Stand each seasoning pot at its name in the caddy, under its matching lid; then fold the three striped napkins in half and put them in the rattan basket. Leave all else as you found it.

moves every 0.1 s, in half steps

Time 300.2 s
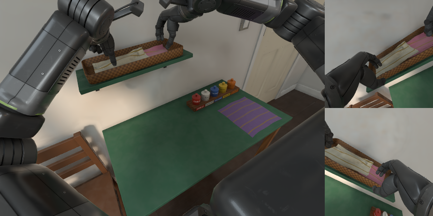C541 R497545393472593523456466583040t515520624i524574626m506574626r490540566l479539559e595533372 L452545368492594534544534417039t515480624i524426626m507426625r490460566l479461560e422549280

R579524459491500495500t500498500i500502500m500502500e572508495 L581522462491500496500t500502500i500498500m500498500
R581526462491500495500i500501500 L582526463491500495500
R580528464491500495500t500498500i500501500 L582528464493500495500t500502500
R578534468491500495500i500501500m500501500 L580534468493500495500i500499500
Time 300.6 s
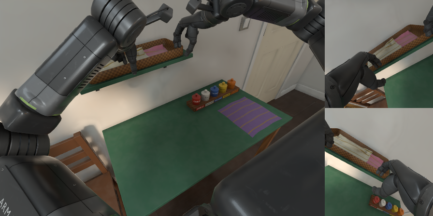C541 R513551385474595518455472585043t515518624i524576626m506576626r490540566l479539559e610535371 L469551361495595530546529416043t515482624i524424626m507424625r490460566l479461560e425549285

R576538473491500495500 L576538473491502496500i500499500m500499500e521494529
R574544479491498495500i500501500 L574544481489502496500t500501500e516478521
R571550482491498495500t500499501i500501500m500501500 L570550484491502496500t500501500i500499500m500499500e517464517
R567558487492498493500 L567556487491502495500e518478520
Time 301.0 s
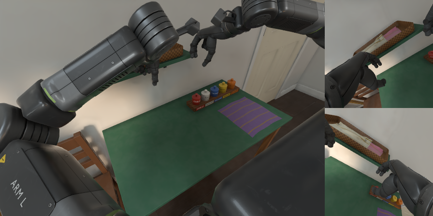C541 R528561382477597513453478586045t515517625i524577626m506577626r490540566l479539559e624541367 L484561357497597524545522414045t515483624i524423626m507423626r490460566l479461560e429546290

R561560491490498492500t500499500i500501500m500501500 L563560492491502495500t500501500i500499500m500499500e522488526
R559564497490498492500 L559564497489502494500e527502531
R556568500492500493500i500501500m500501500 L555568501491502495500t500501500e530516535
R553568501492500493500 L554570503491504495500
